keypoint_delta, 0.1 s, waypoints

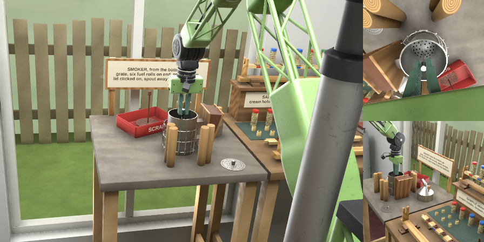R 52 545 1357, 1 100 0, -97 1 -26, 13. Base. Camera 681, 3 39 92, 100 -9 0

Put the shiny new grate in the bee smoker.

R500500500520499506480499494 B500500500
